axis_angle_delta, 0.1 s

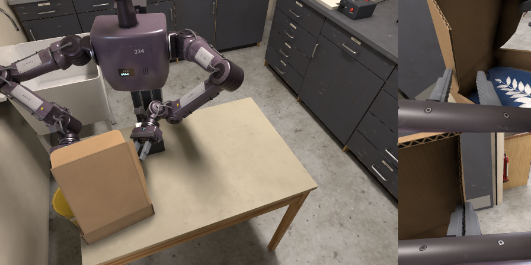R 582 -202 1021, 97 14 -18, 12 -99 -9, 2. L 500 8 993, 92 -34 -20, -39 -83 -41, 37. Base. Camera 1094 165 1759, -67 7 -74, 11 99 0

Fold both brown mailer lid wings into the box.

right position: -0.2 0.1 -0.2; rotation: 0.75 0.66 0.01 0.1; gripper: 0.0
left position: -0.1 -0.2 0.1; rotation: -0.85 0.40 -0.35 2.8; gripper: 3.7
base: 0.0 0.0 0.0
